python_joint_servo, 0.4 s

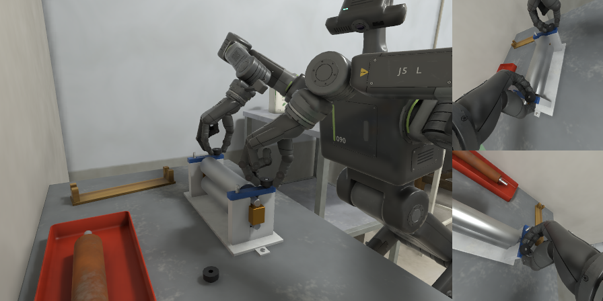R joints 140 38 -115 127 -102 75 -83, 456 -128 129, 1 -1 -100, 99 -14 1, 22, tips 9 26 124, 24 63 125, 6 62 125, -10 42 56, -22 42 51. L joints 130 53 -107 122 95 -52 24, 448 119 129, 0 0 -100, -69 73 0, 23, tips 15 -29 124, 24 -68 125, 6 -65 124, -10 -43 56, -22 -42 51. Torso joints 178. Base. Camera 738 584 340, -39 -88 -27, -92 40 0
right.servo_j([2.452, 0.659, -2.009, 2.212, -1.778, 1.314, -1.453])
right.gripper.move(0.022)
right.move_thumb(0.009, 0.026, 0.124)
right.move_index(0.024, 0.063, 0.125)
right.move_middle(0.006, 0.062, 0.125)
right.move_ring(-0.010, 0.042, 0.056)
right.move_little(-0.022, 0.042, 0.051)
left.servo_j([2.277, 0.929, -1.870, 2.131, 1.659, -0.916, 0.421])
left.gripper.move(0.023)
left.move_thumb(0.015, -0.029, 0.124)
left.move_index(0.024, -0.068, 0.125)
left.move_middle(0.006, -0.065, 0.124)
left.move_ring(-0.010, -0.043, 0.056)
left.move_little(-0.022, -0.042, 0.051)
torso.move(0.178)
base.move(0.000, 0.000, 0.000)

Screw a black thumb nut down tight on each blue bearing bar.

right.servo_j([2.474, 0.735, -1.992, 2.192, -1.745, 1.278, -1.625])
right.gripper.move(0.037)
right.move_thumb(0.013, 0.020, 0.124)
right.move_index(0.024, 0.072, 0.125)
right.move_middle(0.006, 0.072, 0.125)
right.move_ring(-0.010, 0.040, 0.061)
right.move_little(-0.021, 0.040, 0.054)
left.servo_j([2.347, 0.908, -1.881, 2.086, 1.678, -0.962, 0.504])
left.gripper.move(0.036)
left.move_thumb(0.015, -0.022, 0.124)
left.move_index(0.024, -0.072, 0.125)
left.move_middle(0.006, -0.072, 0.125)
left.move_ring(-0.010, -0.043, 0.061)
left.move_little(-0.022, -0.041, 0.055)
